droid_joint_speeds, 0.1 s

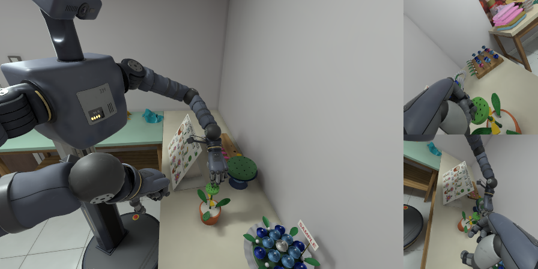R joints 87 62 -85 112 115 -65 -45, 440 -180 404, 0 0 -100, 0 100 0, 17, tips 15 24 124, 16 69 125, 6 43 74, -10 40 66, -21 39 60. L joints 51 48 -72 100 74 -35 -15, 529 109 224, 10 -17 -98, -52 83 -19, 0, tips 21 -44 80, 17 -47 124, 6 -43 74, -10 -40 66, -22 -39 60. Torso joints 869. Base. Camera 664 -408 802, -30 79 -53, 92 38 5

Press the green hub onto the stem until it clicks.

[0.00, 0.00, 0.00, 0.00, 0.00, 0.00, 0.00, 0.82, 0.000, 0.000, 0.000, 0.000, 0.000, 0.000, 0.000, 0.000, 0.000, 0.000, 0.000, 0.000, 0.000, 0.000, 0.000, 0.00, 0.00, 0.00, 0.00, 0.00, 0.00, 0.00, 1.00, 0.000, 0.000, 0.000, 0.000, 0.000, 0.000, 0.000, 0.000, 0.000, 0.000, 0.000, 0.000, 0.000, 0.000, 0.000, 0.000, 0.000, 0.000, 0.00]
